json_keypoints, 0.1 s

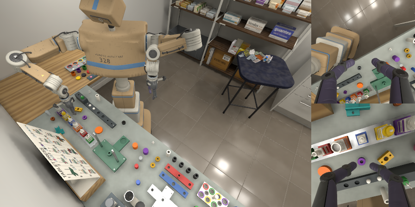R 299 -314 120, -1 -2 -100, -86 -52 2, 28, tips 0 -22 145, 0 22 146. L 285 245 301, 1 0 -100, 93 36 1, 37, tips 0 27 146, 0 -27 147. Base. Camera 944 227 1081, -60 4 -80, 2 100 4
{"right": {"points": [299.6, -312.2, 240.2, 319.0, -301.8, 119.8, 278.1, -326.6, 120.6], "thumb": [0.0, -22.3, 145.5], "index": [0.0, 22.1, 146.3]}, "left": {"points": [284.5, 244.2, 421.4, 311.9, 254.9, 301.6, 258.5, 234.2, 301.3], "thumb": [0.0, 27.2, 146.0], "index": [0.0, -26.7, 146.7]}, "base": [0.0, 0.0, 0.000]}

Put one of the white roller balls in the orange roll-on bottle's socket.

{"right": {"points": [292.1, -303.8, 241.2, 313.9, -292.2, 121.2, 270.2, -315.0, 121.2], "thumb": [0.0, -22.8, 145.4], "index": [0.0, 23.3, 146.1]}, "left": {"points": [285.0, 244.3, 421.2, 312.4, 255.0, 301.3, 258.9, 234.2, 301.0], "thumb": [0.0, 26.6, 145.9], "index": [0.0, -26.7, 146.6]}}
